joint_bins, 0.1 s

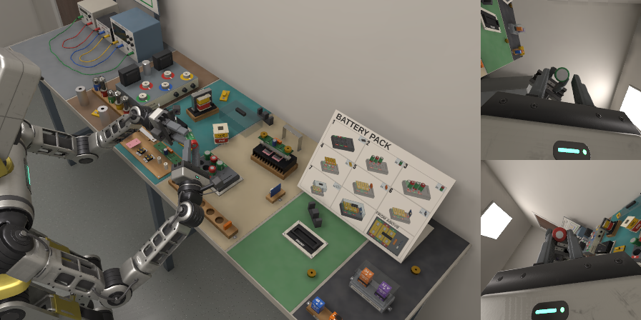R joints 37 12 -10 91 -76 54 -5, 555 -50 285, 34 89 29, 64 0 -77, 24. L joints 41 12 -21 98 -100 45 42, 553 -13 288, 46 -88 12, -26 0 97, 44. Torso joints 394. Base. Camera 318 -967 1186, 27 64 -71, 92 -39 1

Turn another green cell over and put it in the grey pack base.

128 128 128 128 128 128 128 1 128 128 128 128 128 128 128 10 128 128 128 128
